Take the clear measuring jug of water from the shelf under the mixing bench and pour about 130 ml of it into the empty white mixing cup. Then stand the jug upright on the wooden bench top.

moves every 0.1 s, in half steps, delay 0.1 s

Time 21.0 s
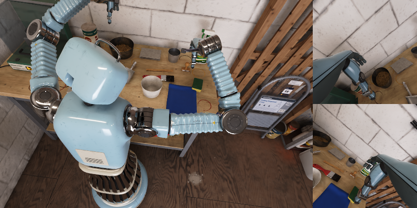C555 R555644429500600500510500600108t516523626i525655627m507655627r489656622l472656603e578637332 L448623479500600500490500400108t516477626i525345627m506345627r489344622l472344603e385618417

hold
Rt500499500i500501500
Rt500496499i500505497m500503498r500502499
Rt500491497i500510494m500508496r500506497l500503498
Rt500489495i500512492m500512493r500511494l500507493
Rt500491494i500509494m500512493r500512492l501507493
Rm500507495r500509494l500506493
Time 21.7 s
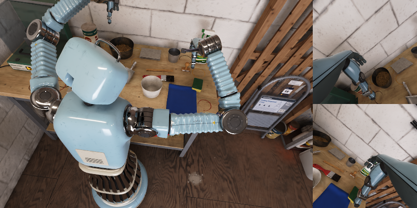C555 R555644429500600500510500600108t516516624i525665621m507663623r489662619l472659600e578637332 L448623479500600500490500400108t516477626i525345627m506345627r489344622l472344603e385618417

Rl499506493
Rt500499499i500501499
Rl499504495
R498504496 L490502493500502498500
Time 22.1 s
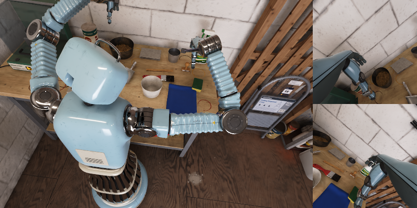C555 R555644429500600500510500600108t516509619i525670618m507670618r488671613l472666592e578637332 L448623479500600500490500400108t516477626i525345627m506345627r489344622l472344603e385618417

R498514492500500502500 L479504487500506494500
R497528486500502506500 L455510474499510490500
R495544478502502508500 L430514460499516484500
R494554472502502508500 L415518451497522478500
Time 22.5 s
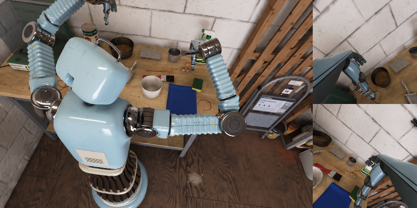C555 R555648428498600500511500599108t516509619i525670618m507670618r488671613l472665593e578641331 L444625476504600500486500401108t516477626i525345627m506345627r489344622l472344603e377622415

R494558470499502510500 L407522445495524476500
R496558468499502510500 L405522445495522478500
R496558468499502510500 L407522445495522478500
R496556462499500512500 L409522445495522478500
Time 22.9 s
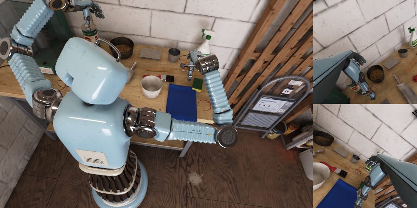C555 R553660421490600501512500599108t516509619i525670618m507670618r488671613l472665593e577659326 L424629465521598496470502405108t516477626i525345627m506345627r489344622l472344603e352634401

R496552456501500512500 L407522445495522478500
R497548452501502512500 L409524443495522478500
R499542448499500512500 L413526441493518478500
R499538446499500512500 L417532439493512480500
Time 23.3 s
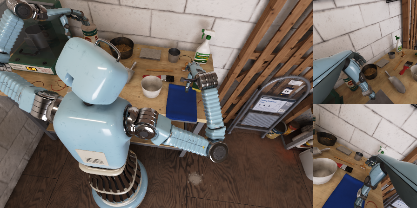C555 R552672412481598503513499599108t516509619i525670618m507670618r488671613l472665593e571675316 L405634452536593489455507411108t516477626i525345627m506345627r489344622l472344603e335644379

R497538444499500512500 L421538436493508482500
R497536442499498512500 L426542432493504484500
R499532442499498512500 L432548430493500486500
R499530440499500514500 L438552427491496487500
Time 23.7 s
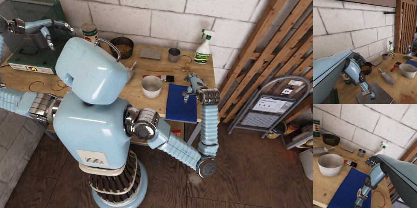C555 R551680399472596504513500599108t516509619i525670618m507670618r488671613l472665593e561686304 L388642438549586483451511414108t516477626i525345627m506345627r489344622l472344603e331660364

R499530440499500514500 L444556425491490487500
R499530440499498512500 L450558421493486490500
R499528438499498512500 L454560419492484492500
R499528438499500514500 L460562420490480491500
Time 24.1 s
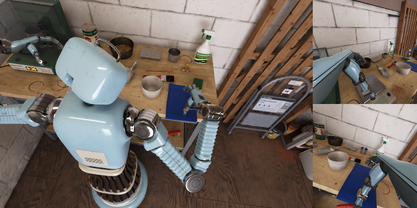C555 R550687386462593504512500599108t516509619i525670618m507670618r488671613l472665593e549693292 L376654422558579483459511410108t516477626i525345627m506345627r489344622l472344603e334678347

R499530440499500514500 L462564420490478491500
R499530440499498512500 L462566418490478491500
R499528438499498512500 L464566418492478492500e563554411
R499528438499498512500 L464566418492478492500e569546416
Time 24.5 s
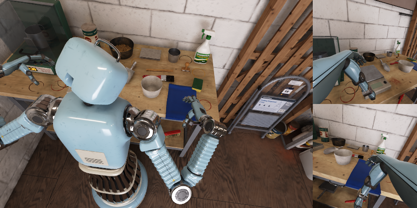C555 R550693372453588505511501599108t516509619i525670618m507670618r488671613l472665593e536697282 L368667404566574490476508403108t516477626i525345627m506345627r489344622l472344603e343692325

R499530440499498514500 L464566418492476492500e573536418
R499528442499500514500 L466564420492478492500e574528424
R499528442497500512500 L468562422492480492500e572520436
R499522454498498508500 L473550436494482494500
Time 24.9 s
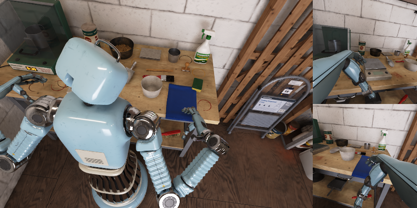C555 R549699358445583505511501599108t516509619i525670618m507670618r488671613l472665593e524698276 L360681387572570499494505400108t516477626i525345627m506345627r489344622l472344603e359701307

R500514470500498506500 L480536457496488496500
R501508484 L489520477496494498500
R498504494498500502500
R500500500
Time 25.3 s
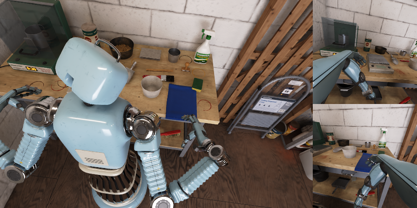C555 R548703351441580505510502599108t516509619i525670618m507670618r488671613l472665593e519697273 L356689377574567505505502400108t516477626i525345627m506345627r489344622l472344603e369703299

hold
hold
hold
L500502500
R500504500 L500506500
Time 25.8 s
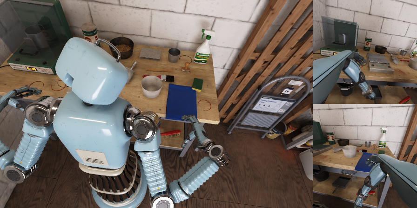C555 R548703351440580504510503599108t516509619i525670618m507670618r488671613l472665593e519697273 L356689377574567504504502400108t516477626i525345627m506345627r489344622l472344603e369703299

R500512500e500508498 L500510500e498502492
R500518500e500512494 L500518500e497506486
R500524500e500514492 L500524500e499514488
R500532500e498518494 L500530500e501520490
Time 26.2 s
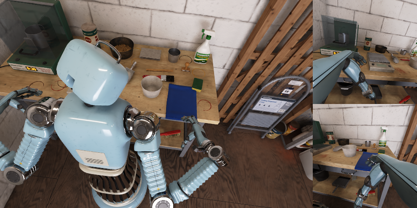C555 R548705351440580504510503599108t516509619i525670618m507670618r488671613l472665593e519698272 L356692377574567504504501400108t516477626i525345627m506345627r489344622l472344603e369704298

R500538500e498524496 L500538502e501524490
R500544500e496528496 L500544502e502528492
R500550500e494532498 L500550500e506532494
R500550500e494532500 L500550500e506532494
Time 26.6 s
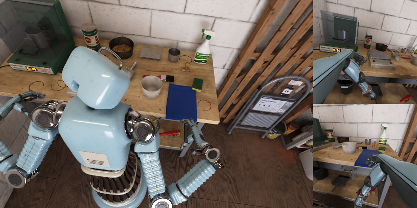C555 R548714351440580504510503599108t516509619i525670618m507670618r488671613l472665593e518703271 L356700377574567504504501400108t516477626i525345627m506345627r489344622l472344603e369709295

R500544500e496532500 L500546500e504532496
R500542500e498532502 L500544500498500500500e504532498
R500542500e496530502 L500542500e504530498
R500538500e498528502 L500536500e504528498
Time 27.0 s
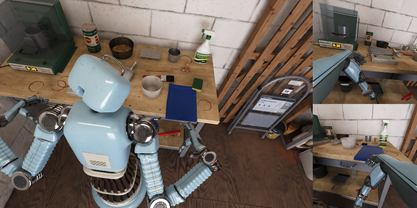C555 R548725351440580504510503599108t516509619i525670618m507670618r488671613l472665593e517711271 L356711377574567504504501400108t516477626i525345627m506345627r489344622l472344603e371717294

R500538500498500500500e498528502 L500538500e504530498
R500542500e496530502 L500542500e506532498
R500540502e496530504 L500540500e504532500
R500536500e496530504 L500536500e504530500
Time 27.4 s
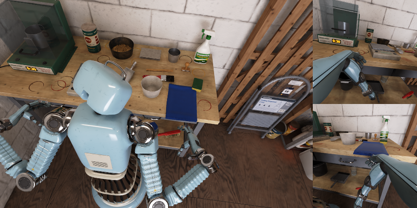C555 R548734351440580503510503599108t516509619i525670618m507670618r488671613l472665593e516717272 L356720377574567504504501400108t516477626i525345627m506345627r489344622l472344603e372724294

R500538500e496530504 L500540500e504530500
R500544500e494532504 L500544500e506532500
R500546500e494532506 L500544500e506532502
R500542500e494530506 L500540500e506530502
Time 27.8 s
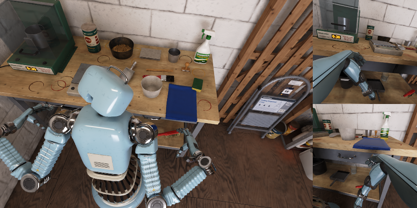C555 R548743351440580503510503599108t516509619i525670618m507670618r488671613l472665593e515724273 L356729377574567504504501400108t516477626i525345627m506345627r489344622l472344603e373731294

R500538500e496528506 L500538500e506528502
R500536500e496528506 L500538500e506528502
R500538500e496528506 L500538500e504528502
R500542500e496530506 L500540500e506530504
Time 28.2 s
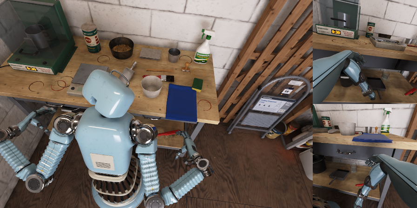C555 R548752351440580503510503599108t516509619i525670618m507670618r488671613l472665593e513731274 L356738377574567504504501400108t516477626i525345627m506345627r489344622l472344603e375737295

R500540500e496530508 L500540500e506530504
R500538500e496530508 L502540500e506530504
R500544500e493532510 L500544500e508532506
R500542500e493530510 L500542500e506530506
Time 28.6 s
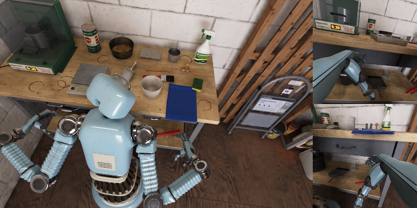C555 R548761351440580503510503599108t516509619i525670618m507670618r488671613l472665593e512738275 L356747377574567504504501400108t516477626i525345627m506345627r489344622l472344603e376744295

R500538500e496528508 L500538500e506528504
R500540500e495528510 L500540500e506530506
R500544500e493530510 L500544500e508532506
R500546500e493532512 L500546500e508532506
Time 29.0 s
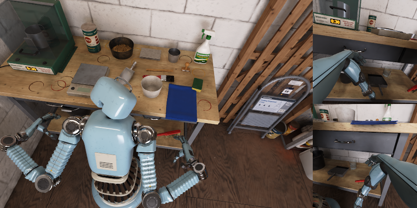C555 R548770351440580503510503599108t516509619i525670618m507670618r488671613l472665593e510744277 L356757377574567504504501400108t516477626i525345627m506345627r489344622l472344603e378751296

R500544500e493532512 L500544500e508532508
R500542500e493532512 L500544500e508530508
R500540500e495530512 L500540500e508528506
R500540500e495528512 L500538498e508528506
